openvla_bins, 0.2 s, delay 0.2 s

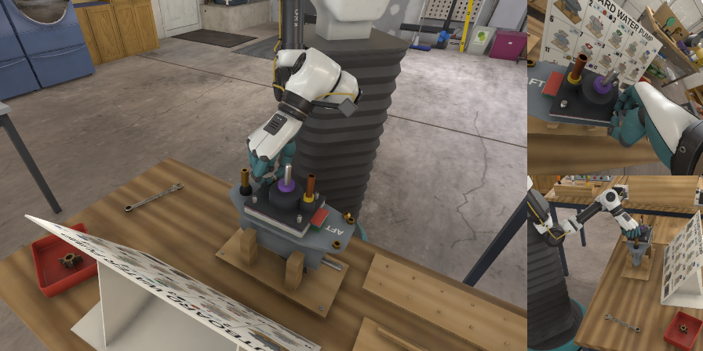R 18 13 594, -1 80 61, -79 37 -50, 2, tips 16 34 106, 18 58 108, 6 43 71, -10 40 63, -21 39 57. Base. Camera 562, 1 -79 -61

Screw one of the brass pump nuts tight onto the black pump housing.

127 128 128 128 102 107 16 128 121 130 127 134 130 128 128 128 128 128 128 128 128 128 128 128 128
